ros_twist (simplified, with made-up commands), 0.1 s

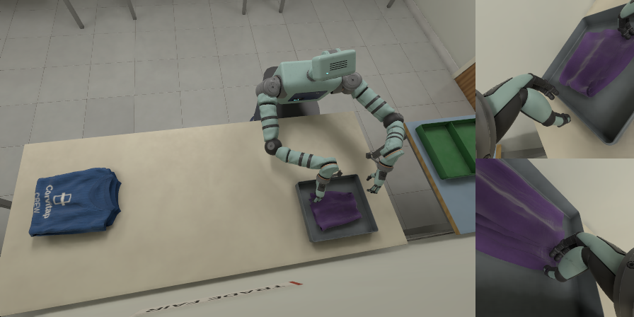R 685 -54 17, 1 -1 -100, 92 -39 1, 20, tips 13 26 103, 17 57 104, 3 59 104. L 687 188 115, -1 0 -100, -97 24 1, 42, tips 12 -12 105, 18 -67 106, 4 -67 106. Base. Camera 923 -579 1202, -39 12 -92, 15 99 6

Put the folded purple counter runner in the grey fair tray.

right_twist: {linear: {x: -0.008, y: 0.003, z: -0.001}, angular: {x: 0.00, y: 0.00, z: 0.00}}
right_gripper: {position: 0.000}
right_thumb: {thumb_x: 0.003, thumb_y: 0.015, thumb_z: -0.006}
right_index: {index_x: 0.000, index_y: -0.012, index_z: -0.003}
right_middle: {middle_x: 0.000, middle_y: -0.016, middle_z: -0.001}
left_twist: {linear: {x: 0.000, y: 0.000, z: 0.000}, angular: {x: 0.00, y: 0.00, z: 0.00}}
left_gripper: {position: 0.042}
left_thumb: {thumb_x: 0.000, thumb_y: 0.000, thumb_z: 0.000}
left_index: {index_x: 0.000, index_y: 0.000, index_z: 0.000}
left_middle: {middle_x: 0.000, middle_y: 0.000, middle_z: 0.000}
cmd_vel: {linear: {x: 0.000, y: 0.000}, angular: {z: 0.00}}
